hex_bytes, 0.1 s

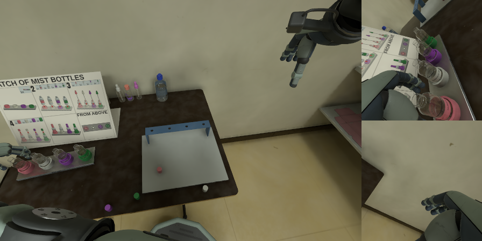R 245 212 312, 0 100 0, 22 0 97, 81, tips 13 -10 103, 18 89 104, 3 90 105, -11 90 102. L -623 573 249, 2 100 -1, -77 1 -63, 65, tips 13 0 104, 20 -78 105, 5 -78 105, -8 -34 55. Base. Head 13 52. Camera 651, 0 79 61, 100 0 0

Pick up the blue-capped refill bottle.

8008008008008008000008008008008008008008008008008008008008028047FA800800800324800800800800800800800800800800800800800800800800800
